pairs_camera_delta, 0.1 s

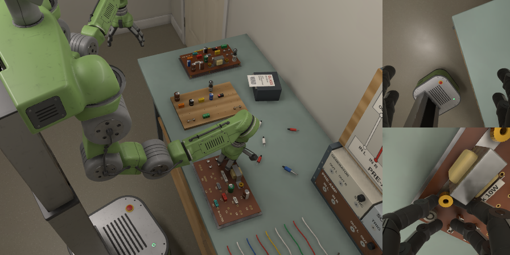R 138 128 1285, -13 55 82, -57 64 -52, 16, tips 18 -16 147, 18 16 147, -18 13 147, -18 -13 147. L -296 -391 1529, 1 63 78, 100 0 -1, 126, tips 18 74 147, 18 -74 147, -18 -74 147, -18 74 147. Base. Camera 1124, -1 -63 -77

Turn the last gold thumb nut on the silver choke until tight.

R: position x=+5 y=-3 z=+3 rotation rx=+0.1 ry=+15.2 rz=+18.6 grip=-16 thumb thumb_x=+0 thumb_y=+13 thumb_z=-6 index index_x=+0 index_y=-21 index_z=-10 middle middle_x=+0 middle_y=-20 middle_z=-10 ring ring_x=+0 ring_y=+20 ring_z=-10 | L: position x=+0 y=+0 z=+0 | base forward=+0 left=+0 turn_left=+0.0
